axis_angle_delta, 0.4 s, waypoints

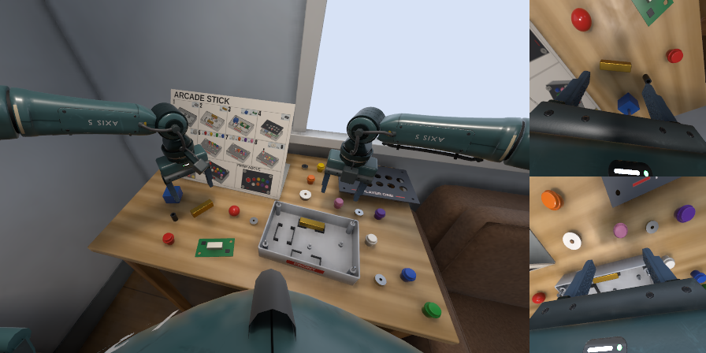R 491 -200 95, 0 0 -100, -33 -94 0, 77. L 484 211 102, 0 0 -100, -59 81 0, 86. Base. Camera 112 2 514, 72 2 -69, 3 -100 0

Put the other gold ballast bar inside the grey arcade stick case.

right position: 0.6 -0.9 -0.3; rotation: 0.23 -0.07 -0.97 0.7
left position: 0.4 -0.4 -7.3; rotation: -0.06 0.03 1.00 7.4
base: 0.0 0.0 0.0
